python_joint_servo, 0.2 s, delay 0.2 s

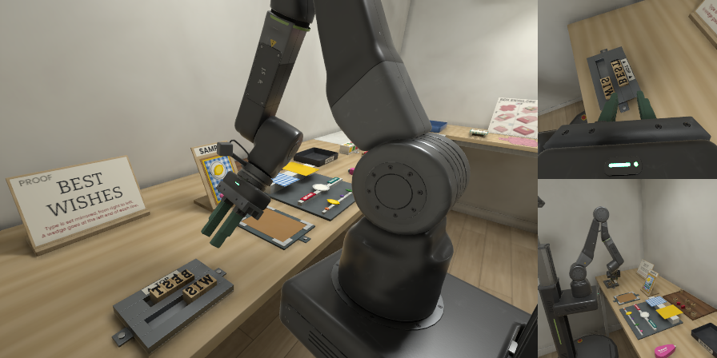R joints -6 36 121 75 42 35, 326 159 85, 6 66 -75, 100 -9 0, 33. Torso joints 472. Base. Camera -80 370 380, 71 -60 -37, -64 -77 4
arm.servo_j([-0.110, 0.635, 2.105, 1.315, 0.735, 0.608])
arm.gripper.move(0.033)
torso.move(0.472)
base.move(0.000, 0.000, 0.000)

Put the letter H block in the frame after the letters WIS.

arm.servo_j([0.196, 0.606, 2.011, 1.216, 0.778, 0.806])
